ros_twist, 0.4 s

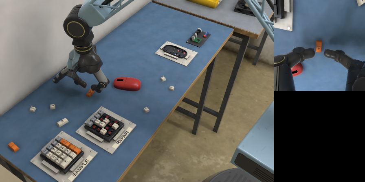R 719 301 32, 1 1 -100, 95 31 1, 20, tips 0 -23 158, 30 124 157, 0 21 160, -30 124 157. Base. Camera 83 747 780, 47 -52 -71, -74 -67 1

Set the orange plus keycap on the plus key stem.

twist: {linear: {x: 0.001, y: 0.000, z: -0.013}, angular: {x: 0.00, y: 0.00, z: 0.00}}
gripper: {position: 0.021}
thumb: {thumb_x: 0.000, thumb_y: 0.000, thumb_z: 0.000}
index: {index_x: 0.000, index_y: 0.000, index_z: 0.000}
middle: {middle_x: 0.000, middle_y: 0.000, middle_z: 0.000}
ring: {ring_x: 0.000, ring_y: 0.000, ring_z: 0.000}
cmd_vel: {linear: {x: 0.000, y: 0.000}, angular: {z: 0.000}}
